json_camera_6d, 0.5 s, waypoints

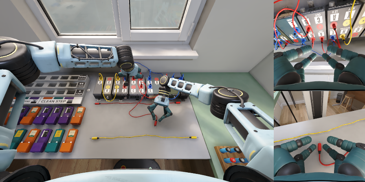R 115 159 598, -27 96 -9, -95 -25 18, 32, tips 19 -24 109, 19 24 109, -19 17 131, -19 -17 131. L -27 -96 620, 10 15 98, -98 -13 11, 32, tips 19 24 109, 19 -24 109, -19 -16 131, -19 16 131. Base. Head 0 53. Camera 636, 0 -60 -80
{"right": {"position": [0.115, 0.159, 0.598], "rotation": [-0.153, -0.139, -0.978, -0.951, -0.248, 0.184], "gripper": 0.032, "thumb": [0.019, -0.024, 0.109], "index": [0.019, 0.024, 0.109], "middle": [-0.019, 0.017, 0.131], "ring": [-0.019, -0.017, 0.131]}, "left": {"position": [-0.027, -0.096, 0.620], "rotation": [-0.147, 0.980, -0.134, -0.985, -0.132, 0.115], "gripper": 0.032, "thumb": [0.019, 0.024, 0.109], "index": [0.019, -0.024, 0.109], "middle": [-0.019, -0.016, 0.131], "ring": [-0.019, 0.016, 0.131]}, "base": [0.000, 0.000, 0.000], "head": [0.001, 0.925]}

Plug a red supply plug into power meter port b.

{"right": {"position": [0.114, 0.171, 0.606], "rotation": [-0.157, -0.139, -0.978, -0.949, -0.254, 0.189], "gripper": 0.032, "thumb": [0.019, -0.024, 0.109], "index": [0.019, 0.024, 0.109], "middle": [-0.019, 0.015, 0.131], "ring": [-0.019, -0.015, 0.131]}, "left": {"position": [-0.027, -0.095, 0.620], "rotation": [-0.148, 0.980, -0.133, -0.985, -0.133, 0.115], "gripper": 0.032, "thumb": [0.019, 0.024, 0.109], "index": [0.019, -0.024, 0.109], "middle": [-0.019, -0.015, 0.131], "ring": [-0.019, 0.016, 0.130]}, "base": [0.000, 0.000, 0.000], "head": [0.001, 0.925]}
